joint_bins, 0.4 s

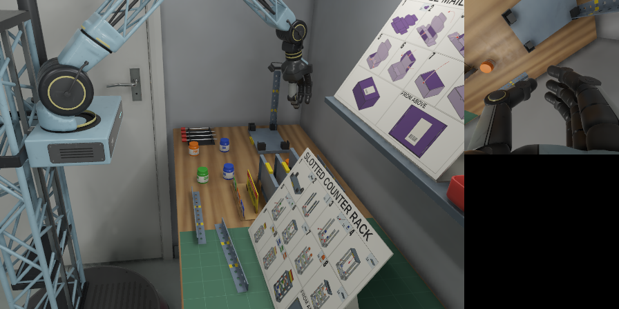R joints -17 40 5 87 -3 38 -33, 827 294 1029, 23 12 -96, 55 80 23, 16, tips 0 -21 176, 30 18 178, 0 19 178, -30 18 178. Torso joints 548. Base. Camera 349 -1068 1509, 15 88 -45, 99 -15 3

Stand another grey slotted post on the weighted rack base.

143 134 114 142 139 104 154 28 128 128 128 128 128 128 128 128 128 128 128 128 128 128 128 128
